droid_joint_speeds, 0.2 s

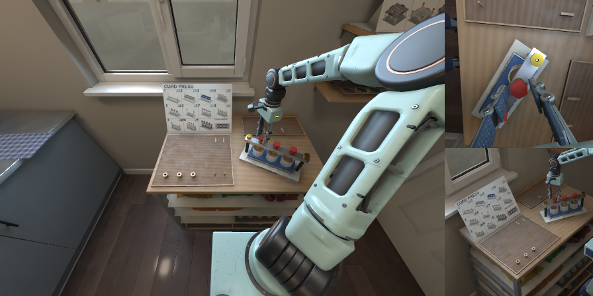R joints 45 35 53 101 -32 59 -92, 515 -57 1053, 1 0 -100, 93 36 1, 43. Torso joints 428. Base. Camera -2 135 1561, 65 0 -76, 1 -100 0

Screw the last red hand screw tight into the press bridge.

[0.26, 0.23, 0.41, -0.01, -0.33, 0.15, -1.82, 0.69, 0.000, 0.000, 0.000, 0.00]
